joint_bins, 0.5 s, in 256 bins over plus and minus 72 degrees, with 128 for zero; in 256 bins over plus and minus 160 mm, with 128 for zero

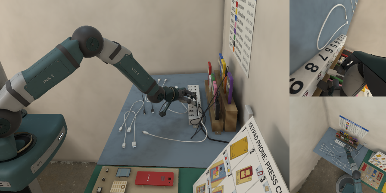R joints -41 57 88 -35 -74, 643 470 67, 90 2 -43, -2 100 0, 11, tips 17 28 106, 18 64 109, 6 45 63. Torso joints 624. Base. Camera 601 -485 606, -19 87 -46, 98 16 -11

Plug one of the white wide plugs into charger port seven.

128 127 128 128 128 22 128 130 128 128 129 128 128 127 135 128 128 128 128
